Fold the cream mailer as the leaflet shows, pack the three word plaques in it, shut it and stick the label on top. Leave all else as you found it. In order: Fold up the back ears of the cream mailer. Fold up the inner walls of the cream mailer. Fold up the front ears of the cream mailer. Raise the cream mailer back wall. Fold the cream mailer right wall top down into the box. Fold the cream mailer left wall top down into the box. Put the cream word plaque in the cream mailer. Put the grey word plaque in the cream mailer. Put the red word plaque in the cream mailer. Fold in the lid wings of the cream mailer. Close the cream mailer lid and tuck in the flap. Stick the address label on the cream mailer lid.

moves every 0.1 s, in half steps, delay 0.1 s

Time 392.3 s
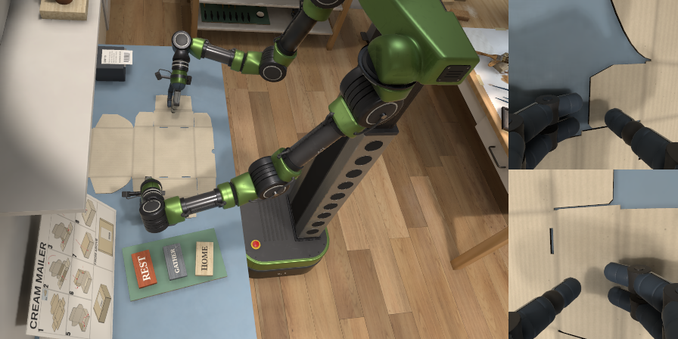C557 R474819509487591462480536591020t500481646i512518647m488519647e566772534 L463822415479589542495457590019t500518645i512482647m488482647e556760405

R371494492483498490500
R378494492486498491500
R412494494490498493500
R452496495
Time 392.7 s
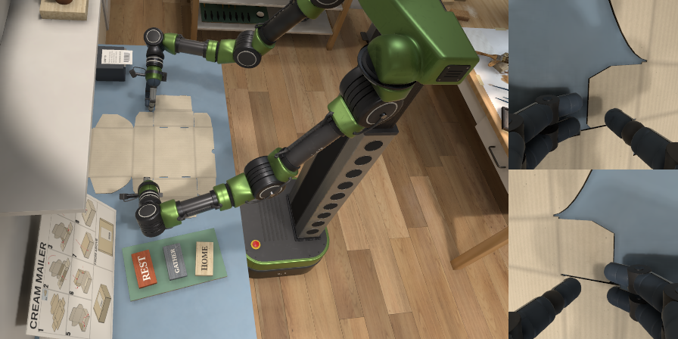C557 R453818508493588453481545587020t500481646i512518647m488519647e541762537 L462822415481587545494453588019t500518645i512482647m488482647e553758403

hold
L503496500
hold
hold
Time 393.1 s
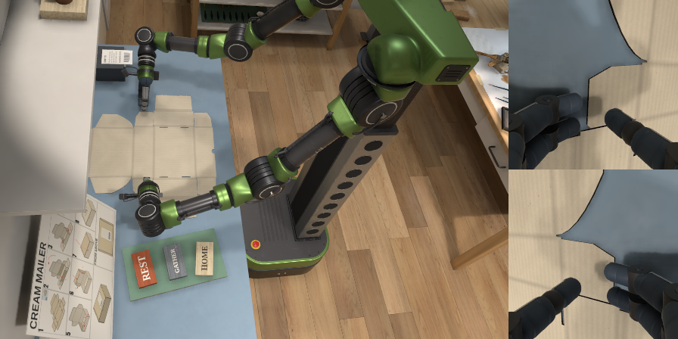C557 R449818508495588452481546587020t500481646i512518647m488519647e533756538 L462821415481587545494453588019t500518645i512482647m488482647e553758403

hold
hold
L500500500
R500498500 L500500500
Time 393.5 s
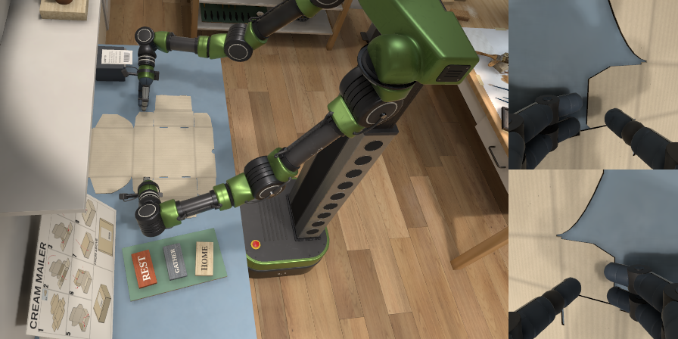C557 R449818508495588452481546587020t500481646i512518647m488519647e533756538 L462822415481587545494453588019t500518645i512482647m488482647e553758403

hold
hold
hold
R504510502498502501500 L497502507500502500500
R506522501498504501500 L493508510500504500500
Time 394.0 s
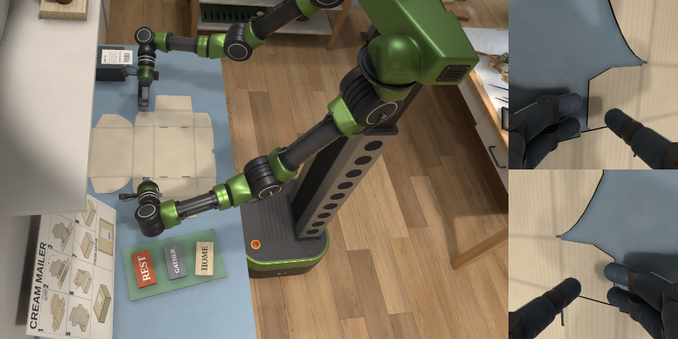C557 R449818507495588452481546587020t500481646i512518647m488519647e532756538 L462822415481587545494453588019t500518645i512482647m488482647e552757402

R508532501 L491512514
R508534501500504500500 L491514514500504500500
R508524501501504502500 L494508512
L497504507
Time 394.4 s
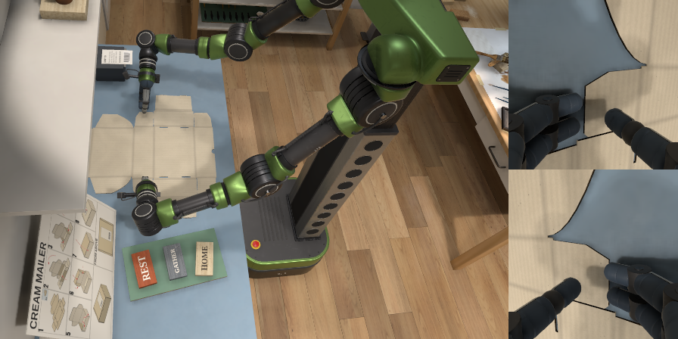C557 R450822508494587452483547587020t500481646i512518647m488519647e532756539 L461824417482587545496453588019t500518645i512482647m488482647e549755402

R504504499 Lm500499500
hold
Lm500497500
Rm500502501 Lm500497501
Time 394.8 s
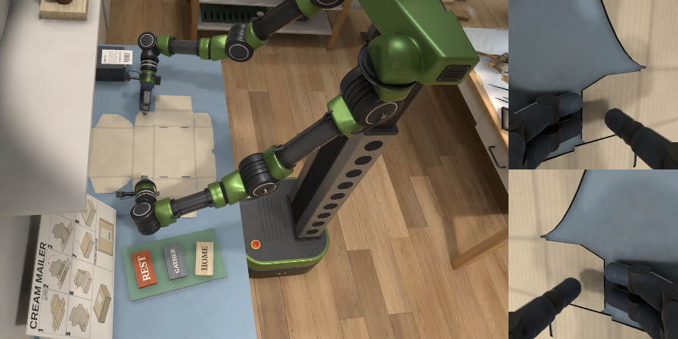C557 R450824508492587452484546587019t500481646i512518647m488516646e533757538 L460824417483587545497453588018t500518645i512482647m488484646e548754402

R503500498
R503498490 L501496509m500496501
R506496484m500503502 L500496517m500496501
R505494479 L501492522m500496502
R505492479m500503502 L500492520
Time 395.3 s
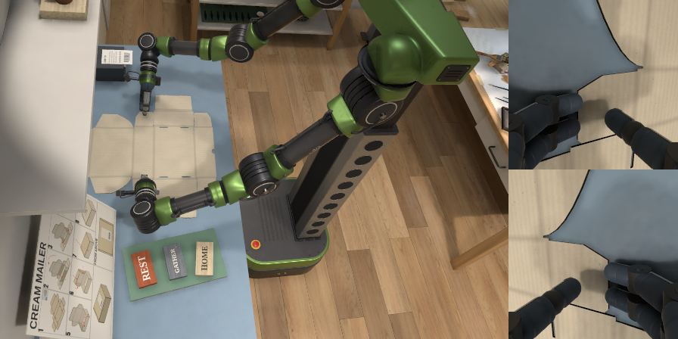C557 R450824506493588452484546587019t500481646i512518647m488517646e533757538 L460824419483587545497453588019t500518645i512482647m488482646e548754403

L502494516
R505496489 L501496512
R501490492m500498500 L501492509m500503500
R501482492m500496499 L500482507m500506499
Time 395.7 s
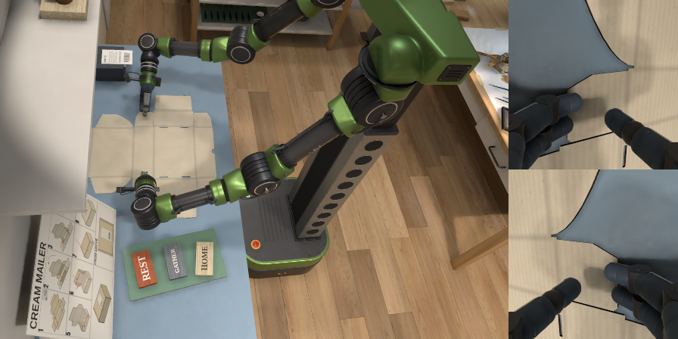C557 R450823505492588453484546587022t500481646i512518647m488523648e534758537 L460822420482588545496454589023t500518645i512482647m488476648e549755404

R503470490m500494499 L501470509m500507499
R505460486m500492498 L501458514m500509498
R506450478m500490497 L502450523m500511497
R508444467497500500500m500488496 L502446533m500513496
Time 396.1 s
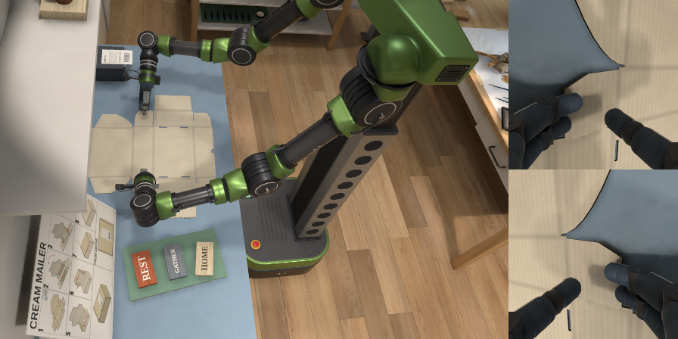C557 R450819504492588453484546588024t500481646i512518647m488526649e536759536 L459818421483588545496454589023t500518645i512482647m488474649e550757405

R508444453m500485496 L499446547m500515496
R510450439m500482495 L497450561m500518495
R512464425m500480495 L493464576m500519495
R514482413m500481496 L493484586m500517496
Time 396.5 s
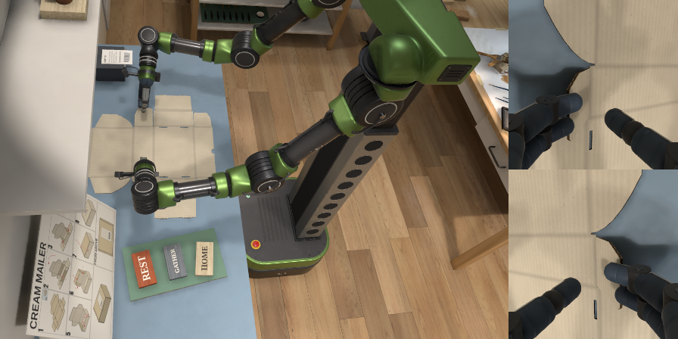C557 R451809498492588453484545588021t500481646i512518647m488521646e538760534 L459809427482588544497455589019t500518645i512482647m488482645e552758407

R514506416494500499500 L492506585506500501500
R511522423492500499500m500499501 L493522576508502501500m500499501
R512536427487498499500m500504502 L495538572511502502500m500494503
R513548432484498499500m500508504 L496550570514502502500m500490505
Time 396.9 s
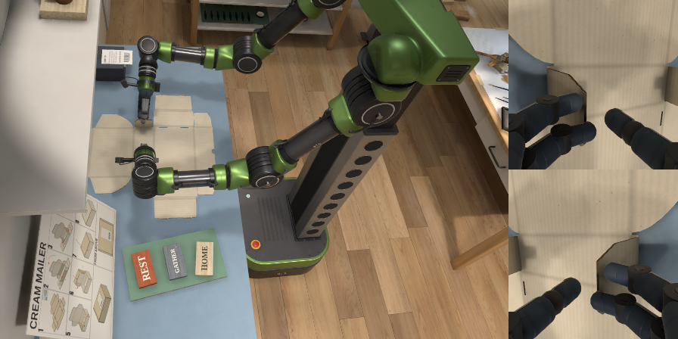C557 R452810485493587451484548586013t500481646i512518647m488504642e540762530 L457810440483587547497452588012t500518645i512483647m488496641e553759412

R511560440487498499500m500511505 L497562561513502501500m500487506
R508560453m500511504 L498558548507500500500m500489504
R511522485509502496500m500510503 L507522517493498493500m500491502
R513478518527504490500m500508502 L517478486477498485500m500492501
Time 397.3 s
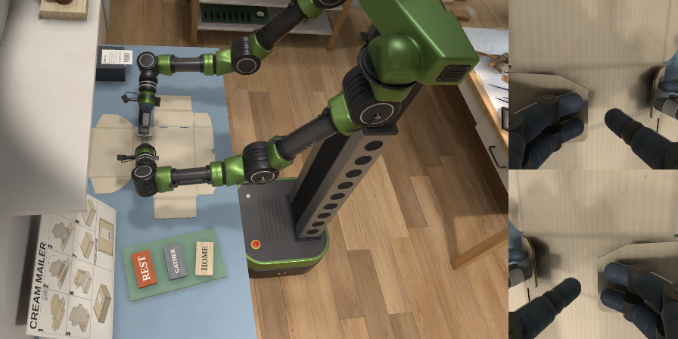C557 R454819476494584445483553583018t500481646i512518647m488514646e538761527 L457819449483584552498447585018t500518645i512483647m488484647e550758415

R512454541539504486500m500506501 L519454462465496479500m500494501
R505454551547504486500 L517454451458496476500
R497464554548502485500 L513466446456496473500m500499500
R492468557548502485500 L508468443457498474500m500501500
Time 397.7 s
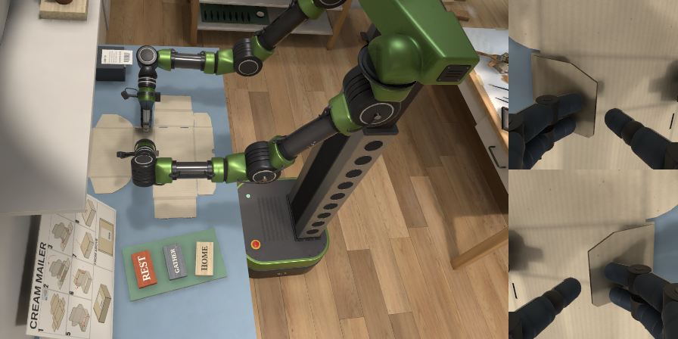C557 R455814482500593463488536592021t500481646i512518647m488521647e540761526 L459814444492593536492464593021t500518645i512482647m488478648e551759416

R496464567541504485500m500498499 L512464435465496476500m500503499
R504458578531508488500m500497499 L521456426474494481500m500504499
R520456596507512493500 L543454412494488492500
R536460612486516501500 L561460400512484503500
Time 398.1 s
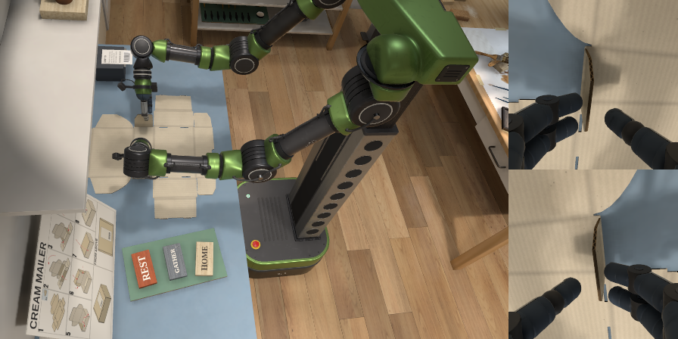C557 R454809493506598483493517598021t500481646i512518647m488519647e536759526 L461808433503598518486483598020t500518645i512482647m488481647e548757416

R550478627471520504500 L578478390527480510500
R555498635466520507500 L585498382532480514500
R555520635466518507500 L587522381533480515500
R555540631467518506500 L583542383531482515500
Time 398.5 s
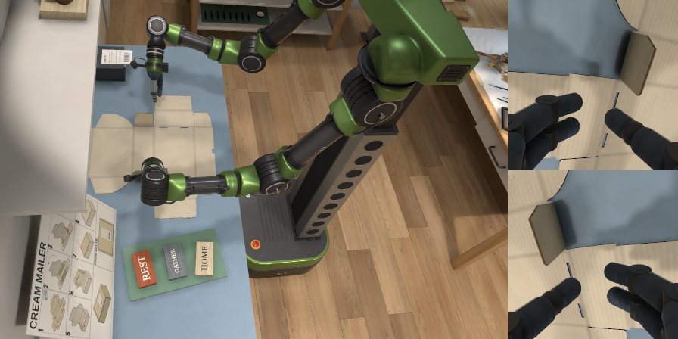C557 R462805512502595469502531595020t500481646i512518647m488519647e545764534 L472805416496595530477470593020t500518645i512482647m488482647e559763409

R548562618472514505500 L574564395527486513500
R539576602476512505500 L563576410520488510500
R527562569 L543562440513492508500
R514538537
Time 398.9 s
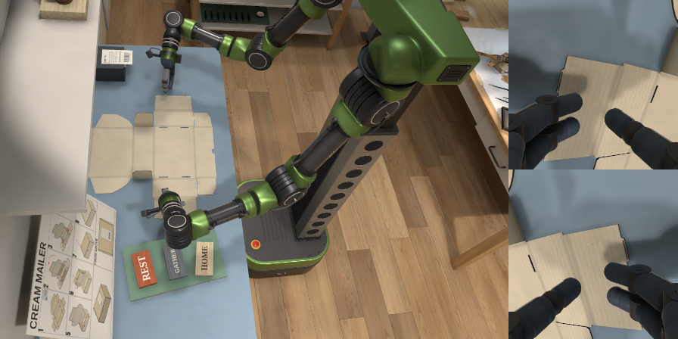C557 R469815530496589455508545589020t500481646i512518647m488519647e554768542 L483815400487589543473455585020t500518645i512482647m488482647e570767403

R508514514498502501500
R502504503
hold
hold
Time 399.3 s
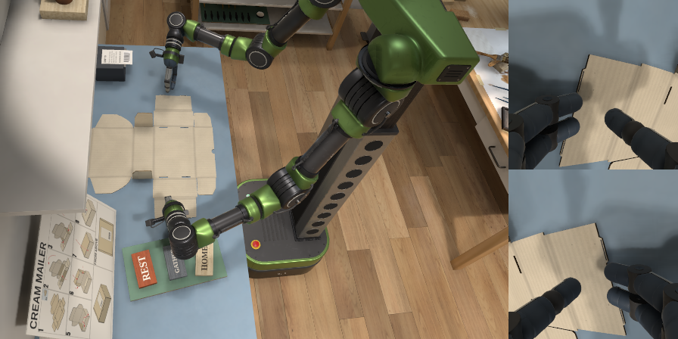C557 R470818533495588453509547588020t500481646i512518647m488519647e555768544 L485818397485588545472453584020t500518645i512482647m488482647e572767402

R502510499 L503512500
R502522496 L502524503
R503534493 L504534505
R501536492 L502536506500500497500
R502526486 L501526512
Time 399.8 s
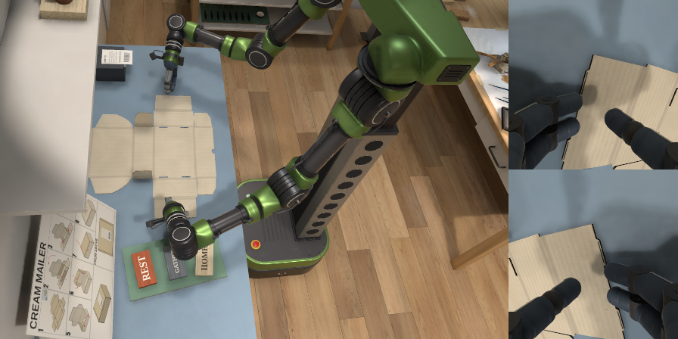C557 R470821532495588453509547588020t500481646i512518647m488519647e554768544 L485821398485588544472453584020t500518645i512482647m488482647e572767402

R503514480 L498514518
R504502478 L501502522
R505494479 L501496522
hold
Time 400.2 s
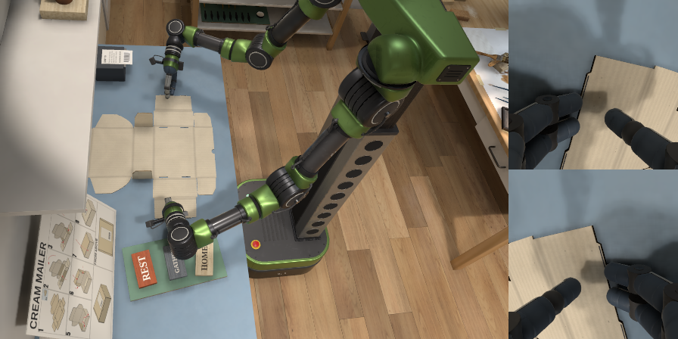C557 R470824530495588453509547588020t500481646i512518647m488519646e555768543 L484824400486588545472453584020t500518645i512482647m488481647e571767402

Rm500497500 L501496512
R504492492m500494499 L501492509501500502500m500505499
R504486492499500498500i500496499m500492499 L500486507i500503499m500507498
R504476492m500491498 L501476509i500504499m500509498
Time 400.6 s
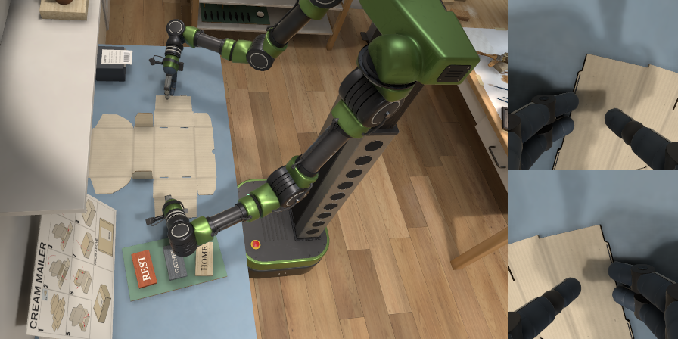C557 R470823529495589454509546588024t500481646i512521647m488524648e555768542 L484823401486589544472454584024t500518645i512479647m488476648e572768403

R505470489i500494499m500489498 L500470510i500505498m500510497
R507464485i500494498m500488497 L501462514i500506498m500512497
R508460480i500493498m500487497 L500458520i500507498m500513497
R508456470i500492498m500485496 L499454530i500507498m500514496
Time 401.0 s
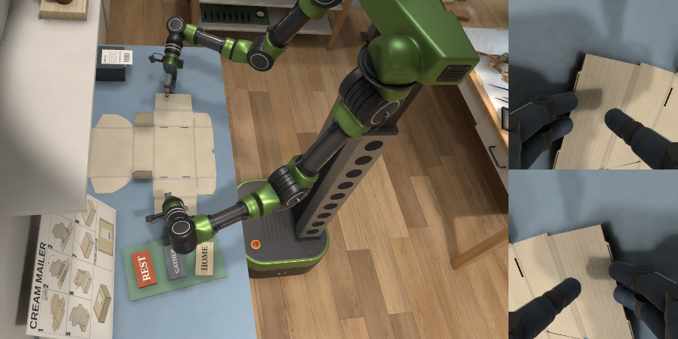C557 R470819528495589454509546588025t500481646i512521647m488524648e556769542 L484819401485589544472454584024t500518645i512479647m488476648e573768404

R508454460i500492498m500484496 L499454540i500507498m500515496
R510456449i500492498m500483495 L497456551i500507498m500516496
R509464447t500495500i500498499m500488495 L497464554t500506500i500501499m500511497
R502474479t500487500i500511501m500501497 L498474521t500515500i500488500m500499498
